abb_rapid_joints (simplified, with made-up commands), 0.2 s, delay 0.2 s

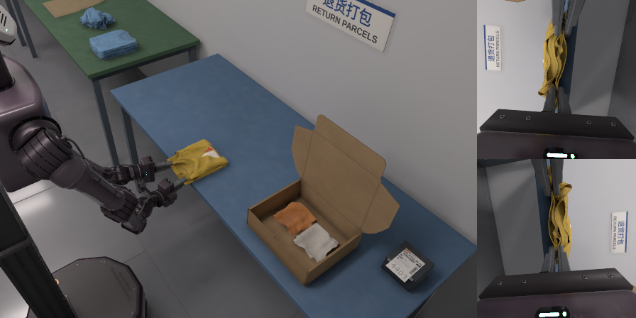R joints 28 8 -114 37 68 -22 -16, 534 -59 806, 98 19 -9, 9 0 100, 5. L joints 5 7 -49 53 38 22 -59, 536 59 807, 97 -22 -9, -9 0 -100, 4. Torso joints 849. Base. Camera -7 -1057 2042, 46 55 -70, 79 -61 4
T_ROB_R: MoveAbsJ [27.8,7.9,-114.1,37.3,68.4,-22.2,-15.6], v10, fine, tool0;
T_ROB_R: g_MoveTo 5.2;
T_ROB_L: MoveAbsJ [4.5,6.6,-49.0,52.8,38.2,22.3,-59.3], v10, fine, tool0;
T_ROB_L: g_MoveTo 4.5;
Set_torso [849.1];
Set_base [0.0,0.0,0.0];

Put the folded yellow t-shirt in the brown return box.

T_ROB_R: MoveAbsJ [27.1,9.5,-114.7,41.0,70.9,-22.9,-18.3], v80, fine, tool0;
T_ROB_R: g_MoveTo 5.3;
T_ROB_L: MoveAbsJ [2.1,7.9,-49.7,56.0,39.4,22.0,-59.8], v80, fine, tool0;
T_ROB_L: g_MoveTo 5.0;
Set_base [0.1,-0.2,0.0];
